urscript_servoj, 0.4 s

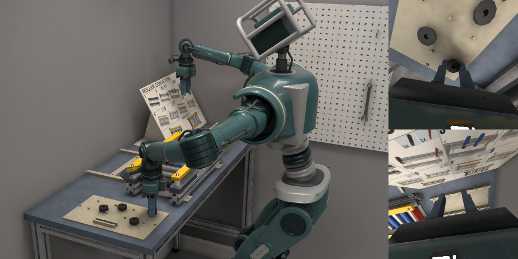R joints 91 48 -74 75 -95 106 27, 540 -342 1020, 0 -1 -100, -2 -100 1, 38. L joints 100 84 -123 122 -101 70 61, 330 371 823, 0 0 -100, 36 -93 0, 29. Torso joints 364. Base. Camera -318 1537 1586, 37 -86 -34, -92 -40 1
servoj([1.5817, 0.8438, -1.2918, 1.3038, -1.6510, 1.8494, 0.4690]) # right
rq_move(167) # right
servoj([1.7435, 1.4591, -2.1420, 2.1214, -1.7689, 1.2232, 1.0630]) # left
rq_move(189) # left
set_torso([0.364])
set_base([0.000, 0.000, 0.0000])

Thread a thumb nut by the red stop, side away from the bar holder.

servoj([1.8321, 1.5130, -2.0285, 2.1791, -1.6706, 1.4013, 1.0866]) # left
rq_move(255) # left
